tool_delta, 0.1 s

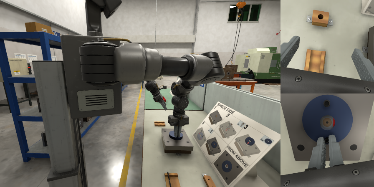R 226 419 692, 0 100 0, 98 0 18, 8. L 206 342 988, 57 82 -8, -13 -1 -99, 98. Base. Camera 515, 0 23 97, 100 0 0

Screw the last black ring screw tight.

R500500500500500561492 L500500500
